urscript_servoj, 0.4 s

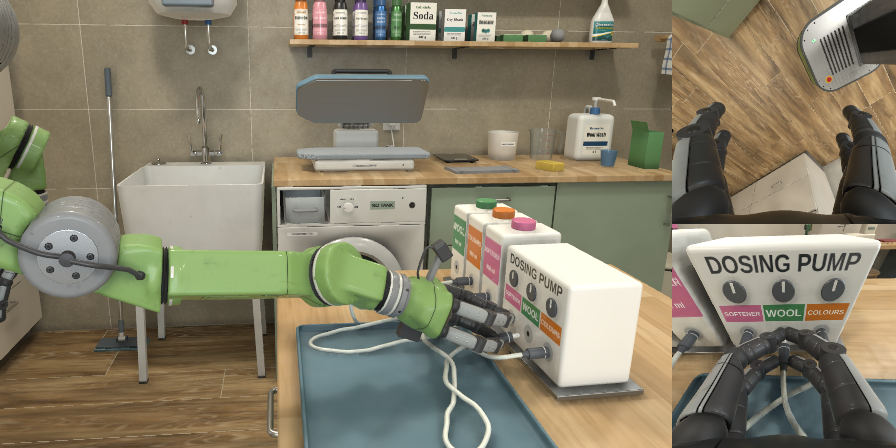R joints 67 -23 74 32 -26 -20 128, 287 -787 59, 22 -91 -35, -97 -23 0, 0, tips 19 -3 147, 18 6 148, -18 11 146, -18 -13 146. L joints -40 -10 51 77 108 162 116, 386 -58 35, 0 0 -100, -86 52 0, 126, tips 18 74 147, 18 -74 147, -18 -74 147, -18 74 147. Torso joints 740. Base. Camera -464 -622 400, 96 8 -26, 8 -100 1
servoj([1.1743, -0.3942, 1.2992, 0.5638, -0.4493, -0.3434, 2.2288]) # right
rq_move(255) # right
set_thumb([0.019, -0.003, 0.147]) # right
set_index([0.018, 0.006, 0.148]) # right
set_middle([-0.018, 0.011, 0.146]) # right
set_ring([-0.018, -0.013, 0.146]) # right
servoj([-0.6938, -0.1708, 0.8879, 1.3367, 1.8767, 2.8300, 2.0285]) # left
rq_move(0) # left
set_thumb([0.018, 0.074, 0.147]) # left
set_index([0.018, -0.074, 0.147]) # left
set_middle([-0.018, -0.074, 0.147]) # left
set_ring([-0.018, 0.074, 0.147]) # left
set_torso([0.740])
set_base([0.000, 0.000, 0.0000])

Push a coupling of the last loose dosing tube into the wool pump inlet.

servoj([1.1762, -0.3557, 1.2754, 0.5468, -0.4516, -0.3428, 2.2308]) # right
set_thumb([0.019, 0.017, 0.136]) # right
set_index([0.018, -0.024, 0.129]) # right
set_middle([-0.018, -0.016, 0.132]) # right
set_ring([-0.018, 0.014, 0.132]) # right
servoj([-0.6935, -0.1715, 0.8890, 1.3360, 1.8760, 2.8306, 2.0277]) # left
set_base([0.000, 0.000, -0.0002])
